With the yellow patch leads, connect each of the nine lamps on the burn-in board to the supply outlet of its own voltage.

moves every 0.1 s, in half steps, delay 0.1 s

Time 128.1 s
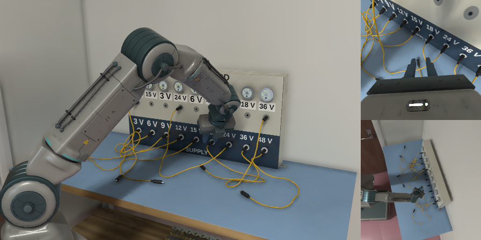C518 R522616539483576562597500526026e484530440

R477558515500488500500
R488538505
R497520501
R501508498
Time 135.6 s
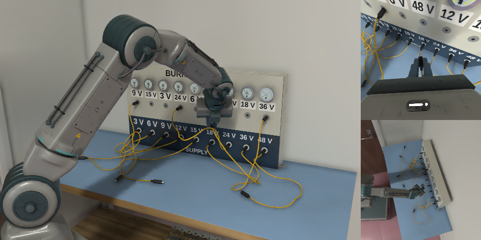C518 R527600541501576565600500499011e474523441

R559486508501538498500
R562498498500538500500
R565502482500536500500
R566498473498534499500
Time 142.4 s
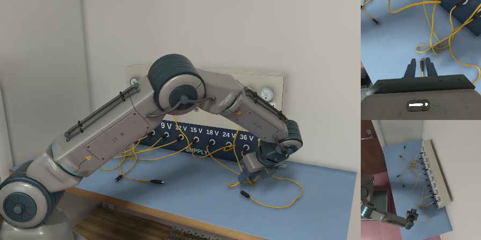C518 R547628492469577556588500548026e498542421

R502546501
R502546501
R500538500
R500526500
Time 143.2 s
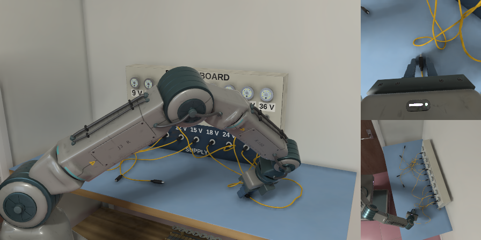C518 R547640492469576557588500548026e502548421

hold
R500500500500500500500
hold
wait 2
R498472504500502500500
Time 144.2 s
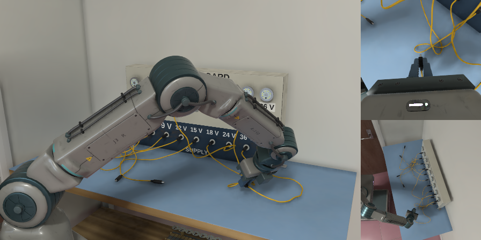C518 R545631495473576559591500542011e497541421

R466436557500534500500
R466442561500534500500
R465444565502534501500
R466448566502536501500
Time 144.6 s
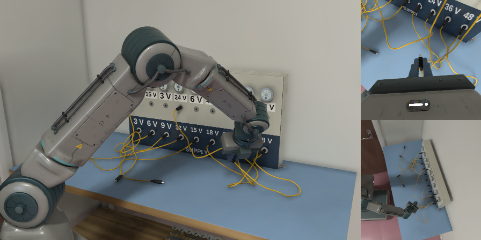C518 R538616507489576564599500517011e484527424

R467452569500536500500
R466454575498534499500
R467456578498534499500
R468462580500536500500
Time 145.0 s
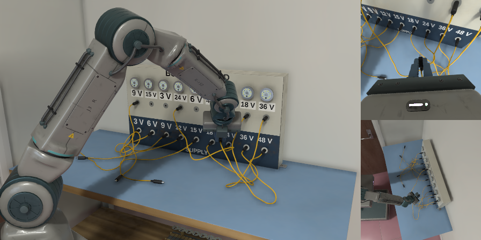C518 R530605523506576565600500490011e471518432

R469468583498536499500
R471472588498534499500
R476476591498532499500
R490484578500524500500
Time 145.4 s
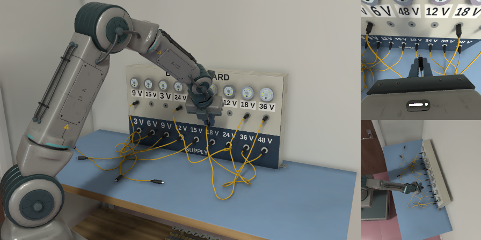C518 R523598541523576561593500464011e458515446

R502492562500514500500
R509496536
R506500519
hold
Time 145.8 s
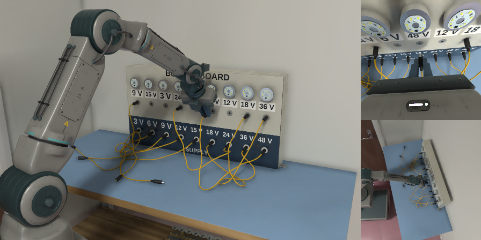C518 R523596554530577557588500453011e454518458

hold
hold
hold
hold
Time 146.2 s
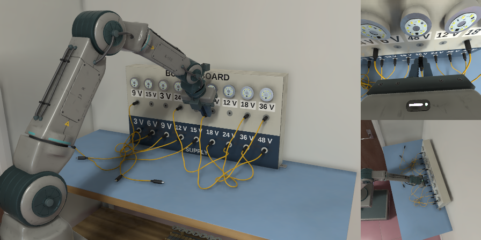C518 R523595555530576557588500453011e454519459

hold
hold
hold
R509498513500502500500
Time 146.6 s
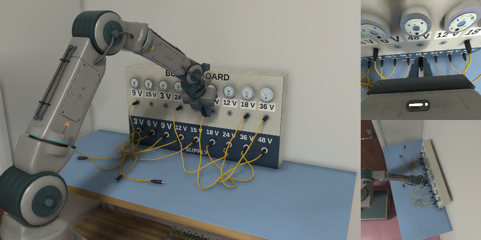C518 R523595555530576557589500453011e454519459

R516498526500504500500
R515500528
R511500523
R511496519503500499500
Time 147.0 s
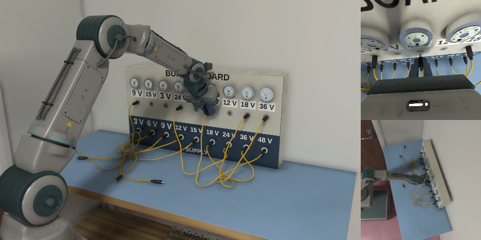C518 R526595560531577556588500452011e455521463

R511500517
R507498513
hold
hold
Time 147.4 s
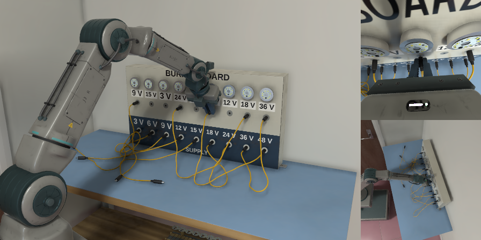C518 R527595562531577556588500452011e456524465

hold
hold
hold
hold
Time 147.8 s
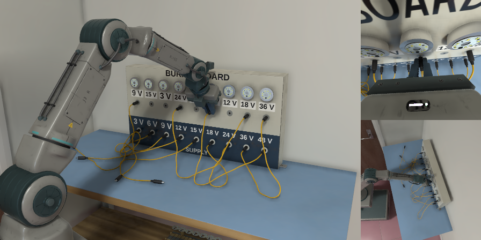C518 R527595562531577556588500452011e456524465

R508500515
R513500522
R513500522
R508500515
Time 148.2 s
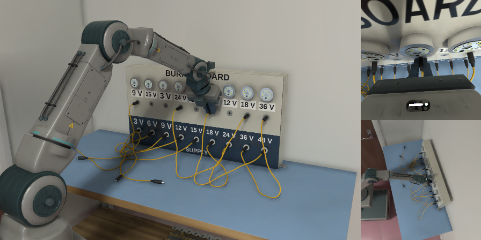C518 R528595563530577556588500452011e457525466

R504500506
R500500500
R499500497
hold
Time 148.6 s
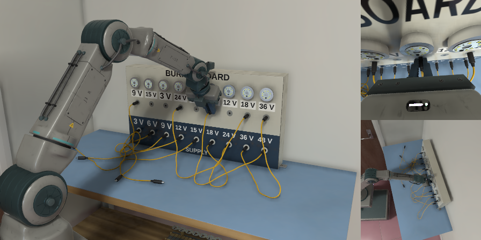C518 R528595563531576557588500452011e457524466

hold
R498500499500500500515
hold
hold
hold
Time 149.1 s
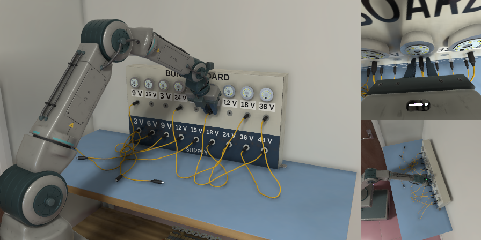C518 R527595563531576557588500452026e457524465

R497488492
R488466476
R466462460500494500500
R436478449498482499500
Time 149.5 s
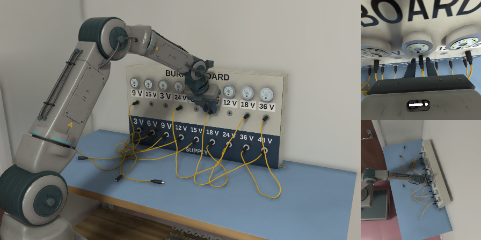C518 R526592561531576557588500452026e455522463

R414496449497472501500
R404508455499466502500
R400518462499462502500
R398524466499460502500
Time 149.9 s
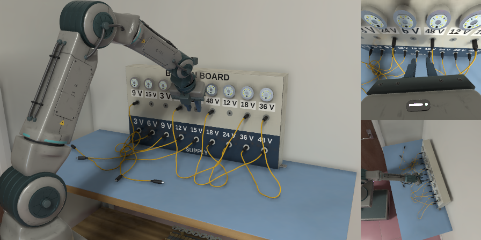C518 R509590550520576561595500469026e450513449

R394526470499458502500
R392528479499456502500e488490476
R392530492499452502500
R394532506500450500500
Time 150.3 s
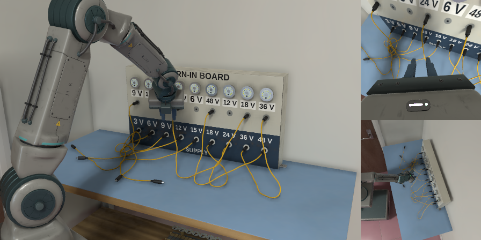C518 R487596544500577564600500499026e448509440

R399534518500448500500
R402534533499446502500
R407532545499446502500
R412532554500446500500
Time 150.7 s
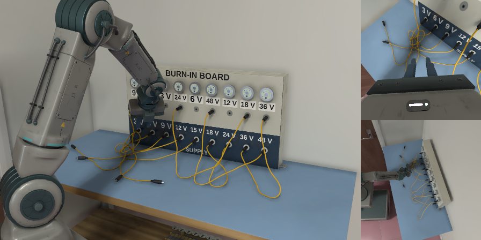C518 R464603548476577559593500538026e452512444

R414530555500446500500
R415530556500448500500
R414530550500448500500
R408528543502448501500
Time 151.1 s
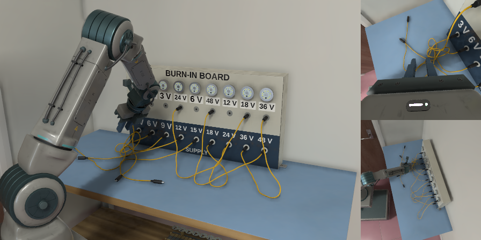C518 R445610560455577544570500572026e460522459

R405528532502450501500
R401530523501450503500
R401532514499450502500
R403534509500454500500
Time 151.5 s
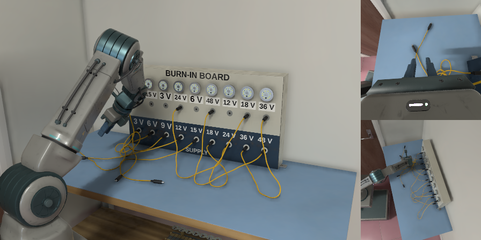C518 R424617567440577523536500593026e461533475

R415536504502462501500
R437538499502472501500
R465534498500482500500
R485522499
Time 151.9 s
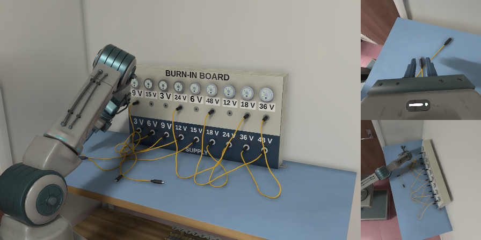C518 R406625568436577505507500600026e456543487

R498510499
hold
hold
R500500500
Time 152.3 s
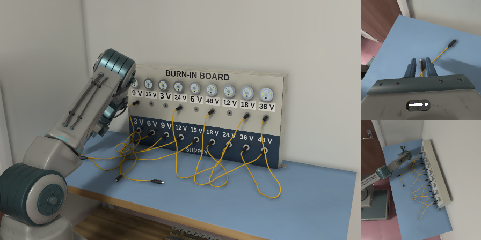C518 R404628568436577503504500600026e456546489

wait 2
R500516500500500500494
R498534499500498500500
R498546499
R499548497
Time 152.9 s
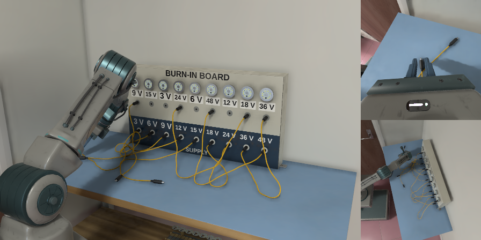C518 R404632568436577502504500600020e456547490

R501538498
R501526498
R500512500
R500504500
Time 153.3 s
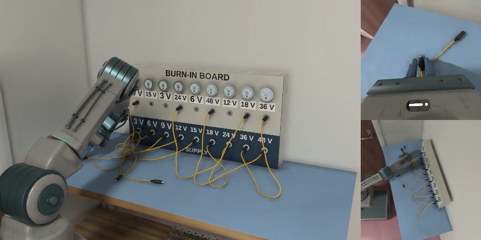C518 R404640568436577502503500600020e457552492

hold
R500502500500500500481
hold
hold
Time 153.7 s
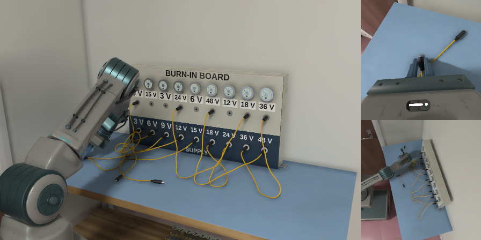C518 R404641568436577502503500600011e457552492

hold
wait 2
R507474499500504500500
R520446497500512500500e498456472
R545430491500528500500
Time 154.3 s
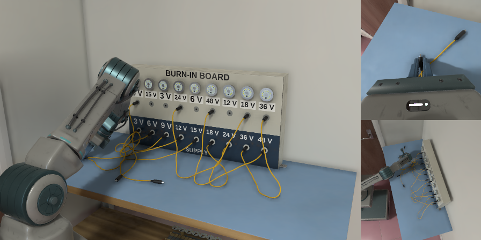C518 R404639568436577503504500600011e458551492

R572434487500546500500
R587438484500554500500
R590442486498554499500
R590444487499554497500
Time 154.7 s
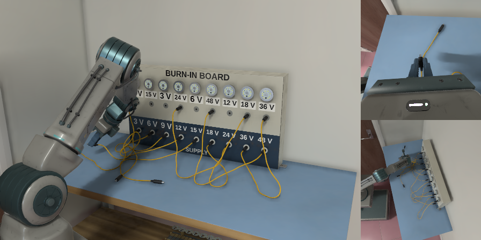C518 R418624565440577522535500594011e461535477

R592442486499556497500
R592438486498556499500
R593436489500554500500
R593436489500554500500
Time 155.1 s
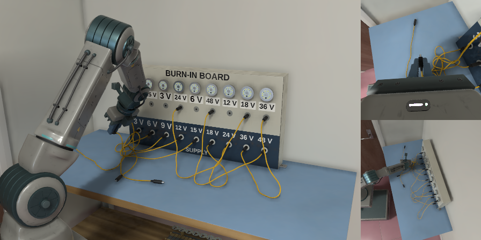C518 R438611563455577544570500571011e458522461

R595436490500554500500
R597442491498554499500
R598448492498556499500
R600458493501556498500
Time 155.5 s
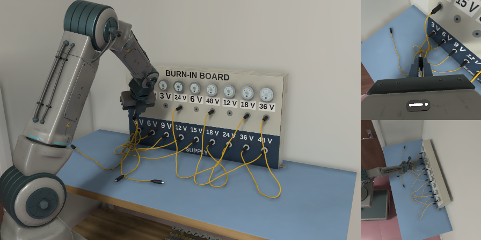C518 R459598560477577559593500537011e451514451

R605470493501556498500
R606486494500556500500
R606500496501556498500
R606514498501556498500
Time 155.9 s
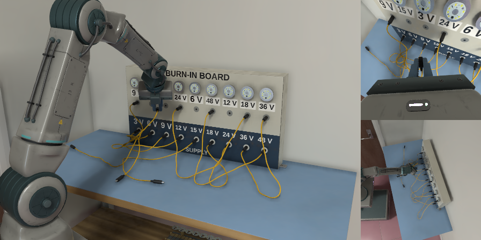C518 R482591559503577563600500495011e445512449

R606520504501554498500
R588520513501540498500
R562516523501524498500
R535510520500512500500
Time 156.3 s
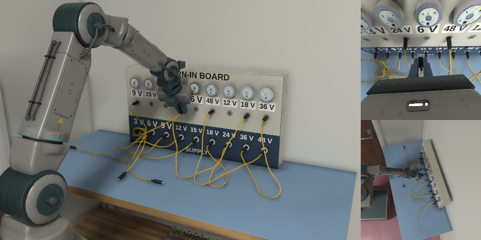C518 R504594560527577559591500458011e445515458

R513504514
R504498506
hold
hold
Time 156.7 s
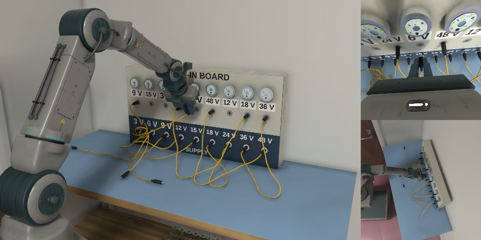C518 R509595563530577557589500453011e446518463

hold
hold
hold
hold
R507500513501502498500
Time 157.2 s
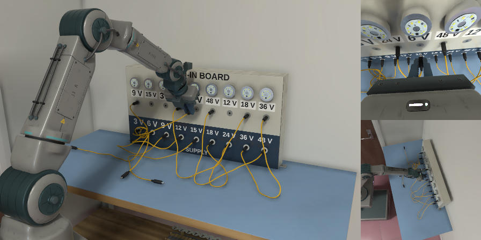C518 R509595563530577557589500454011e446518462

R517498524504502497500
R518500527504502497500
R514500521
R511500519
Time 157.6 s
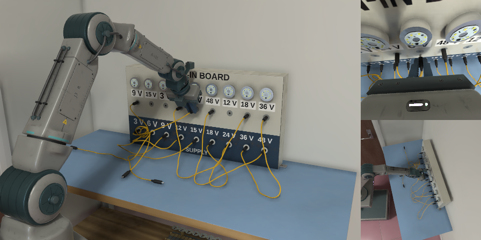C518 R511595568531575558588500452011e447520466

R510500516
R508500511
R505500507
hold
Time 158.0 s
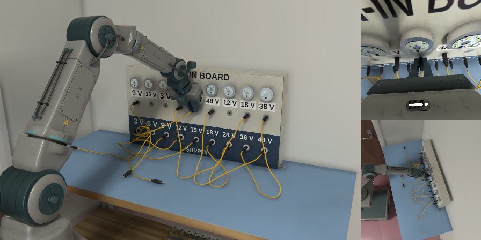C518 R512595570531576558588500452011e448522468

hold
R509500513
R513500522
R513500522
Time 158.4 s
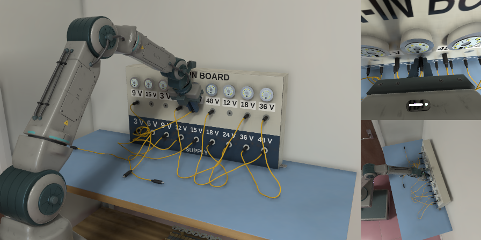C518 R513595571531576557588500452011e448522469

R509500513
R504500505
R501500498
R500500496
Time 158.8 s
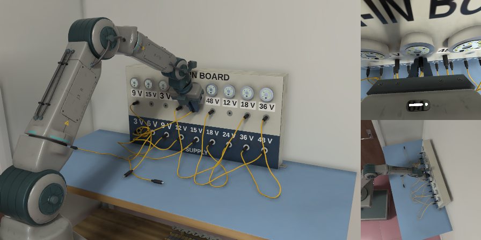C518 R513595571531576557588500453011e448523469

hold
hold
hold
R499500497500500500515
